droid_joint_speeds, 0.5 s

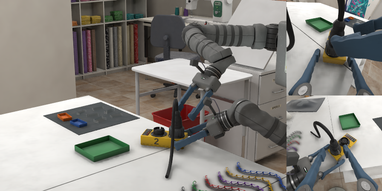R joints 94 24 -98 109 -161 86 58, 624 8 120, 72 17 -68, 23 -97 0, 64. L joints 28 18 -30 105 -163 69 -21, 644 23 25, 66 -57 -49, -65 -76 0, 100. Camera 1391 1411 661, -38 -88 -29, -92 40 -1

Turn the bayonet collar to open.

[0.00, -0.04, -0.08, -0.10, 0.02, -0.12, 0.07, 0.48, 0.00, 0.00, 0.00, 0.00, 0.00, 0.00, 0.00, 0.48]
